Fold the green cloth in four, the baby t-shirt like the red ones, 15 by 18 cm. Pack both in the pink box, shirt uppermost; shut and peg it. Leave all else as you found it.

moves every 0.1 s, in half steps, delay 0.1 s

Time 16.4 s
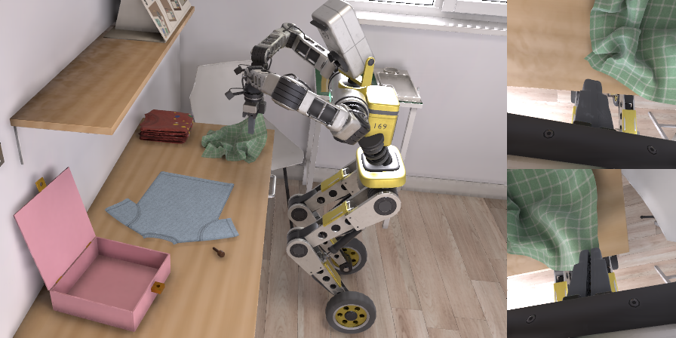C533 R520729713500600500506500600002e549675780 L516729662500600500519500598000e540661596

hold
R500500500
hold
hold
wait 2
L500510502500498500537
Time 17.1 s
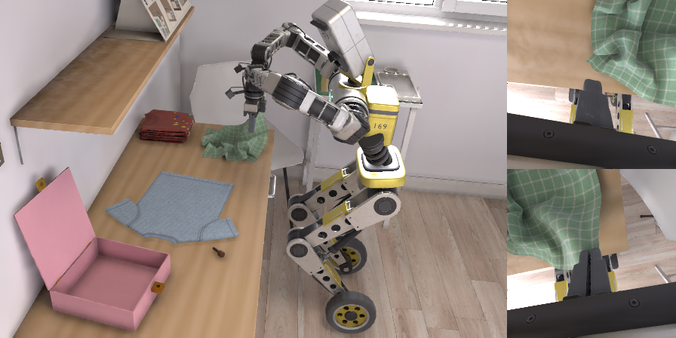C533 R520728714500600500507500600002e549675780 L516729662500600500517500599000e541660596

L503522503
L505538503500494500500e494504510
L507550504500492500500
L507558504500492500500
L505562505500492500500
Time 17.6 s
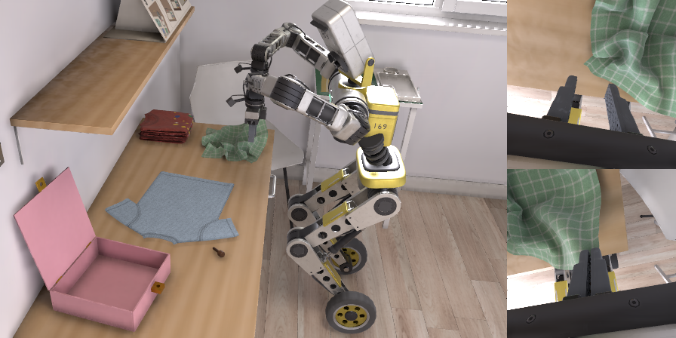C533 R520728714500600500507500600002e549675780 L517738663500600500512500599037e539661597

L503562503500490500500
L502562501500492500500
L502558501500496500500e485518514
L500552500
L500540500
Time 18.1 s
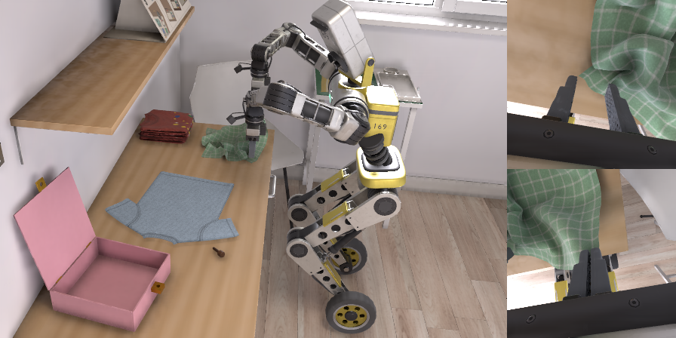C533 R520728714500600500507500600002e549675780 L518754664500600500506500600037e534667600

L500526500
L500512500
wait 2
L500500500
hold
L500502500
L500504500
